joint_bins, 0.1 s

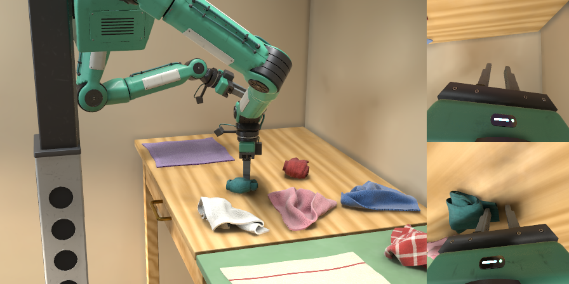R joints 56 9 -111 77 59 -66 -78, 444 -3 156, -4 -10 -99, 33 94 -10, 34. L joints -14 0 10 115 19 -40 147, 541 305 349, 88 -4 -46, 17 96 23, 30. Torso joints 885. Base. Camera -136 -1748 846, 25 92 -30, 97 -26 0

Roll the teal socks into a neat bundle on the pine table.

128 129 128 129 127 128 128 64 128 128 128 128 128 128 128 71 128 128 128 128
